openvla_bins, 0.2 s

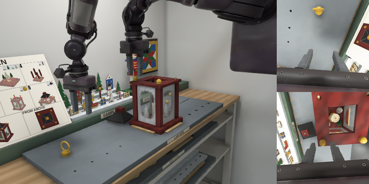R -12 -78 891, 3 97 26, 76 14 -63, 38. L -198 61 802, 3 97 25, -87 -10 49, 52. Base. Camera 391, -3 -97 -26

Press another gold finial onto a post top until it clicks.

128 128 128 127 128 128 88 128 128 128 128 128 128 120 128 128 128
